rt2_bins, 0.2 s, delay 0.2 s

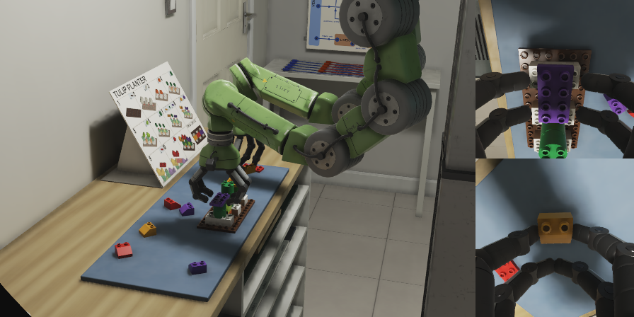R 454 -249 64, 0 0 -100, 58 82 0, 25, tips 18 -19 146, 18 22 146, -18 5 141, -18 -6 142. L 431 50 75, 0 0 -100, 100 1 0, 43, tips 19 30 130, 18 -29 130, -18 -30 130, -18 29 130. Base. Camera -14 1462 724, 26 -90 -34, -96 -28 1

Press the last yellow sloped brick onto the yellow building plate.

0 125 149 144 128 128 98 233 128 128 128 128 128 128 128 128 128 128 128 128 139 135 136 128 128 113 168 128 127 128 128 128 128 128 129 128 128 128 128 128 128 128
